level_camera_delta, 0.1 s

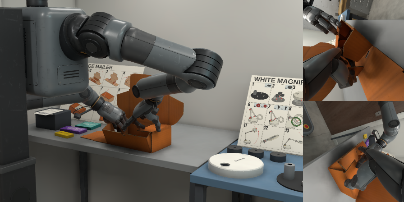R -5 406 1574, 34 83 45, -90 15 41, 82, tips 20 11 123, 33 143 97, 6 77 120, -13 40 67. L -122 460 1738, 37 78 50, -81 0 59, 0, tips 15 -38 107, 24 -52 108, 6 -45 62, -14 -43 57. Base. Camera 494, 0 19 98, 100 -1 0

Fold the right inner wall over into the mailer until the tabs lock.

R497500500498505502502t500499499i500499500m500504502r500500500 L500510499499500502500t506483490i499514489m500501502r500500500 B500500500
